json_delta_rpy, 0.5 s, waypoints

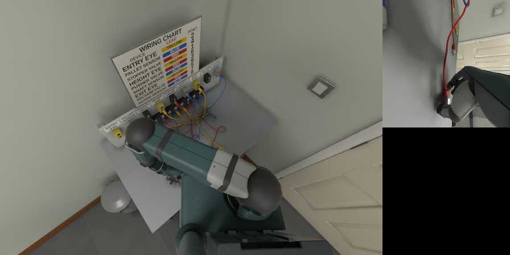R 162 239 1, -58 -15 -80, 18 -98 5, 5, tips 17 31 106, 18 59 108, 6 43 74. Camera 4 172 941, 47 -1 -88, -2 -100 0

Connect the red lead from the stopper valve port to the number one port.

{"arm": {"position": {"x": -0.1, "y": 0.4, "z": 7.2}, "rotation": {"roll": -0.1, "pitch": -0.4, "yaw": 0.0}, "grip": 0.00, "thumb": {"thumb_x": 1.1, "thumb_y": 8.6, "thumb_z": -4.4}, "index": {"index_x": 1.4, "index_y": -8.0, "index_z": -4.9}, "middle": {"middle_x": 0.1, "middle_y": 0.0, "middle_z": -4.9}}}
